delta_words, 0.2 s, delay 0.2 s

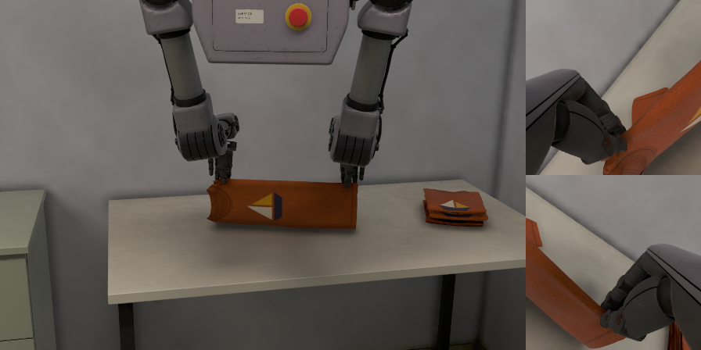R 243 566 1861, -2 98 17, -10 -17 98, 0, tips 14 37 125, 21 49 125, 5 51 126, -11 47 122, -28 48 109. L -105 567 1893, 5 98 17, -27 18 -95, 0, tips 15 -37 125, 21 -51 126, 5 -51 126, -11 -47 122, -28 -49 110. Base. Camera 730, 0 28 96, 100 -1 0

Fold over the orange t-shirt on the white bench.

R left 3 down 36 near 41 ccw 1t505533484i498482491m500489494r500501500l500500500 L left 4 down 35 near 41 cw 1t505466484i498520491m500510495r500499500l500500500 B500500500
